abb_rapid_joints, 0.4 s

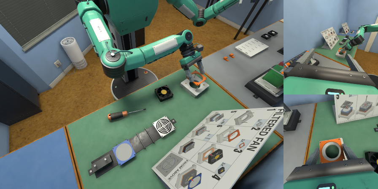R joints 78 10 -92 100 -147 86 87, 623 88 89, 69 6 -72, 10 -100 0, 79. L joints 23 46 28 99 -70 89 -53, 542 466 324, 52 -83 -18, -85 -48 -23, 110. Torso joints 616. Base. Camera 884 -405 630, -49 27 -83, 53 85 -4
T_ROB_R: MoveAbsJ [78.1,9.6,-91.6,100.0,-146.5,85.6,87.4], vmax, fine, tool0;
T_ROB_R: g_MoveTo 79.1;
T_ROB_L: MoveAbsJ [23.4,46.2,28.4,99.4,-69.8,89.5,-53.3], vmax, fine, tool0;
T_ROB_L: g_MoveTo 110.0;
Set_torso [616.0];
Set_base [0.0,0.0,0.0];

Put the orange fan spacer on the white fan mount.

T_ROB_R: MoveAbsJ [77.4,9.5,-91.8,98.4,-147.4,84.4,87.4], vmax, fine, tool0;
T_ROB_R: g_MoveTo 75.0;
Set_base [0.0,0.1,0.0];
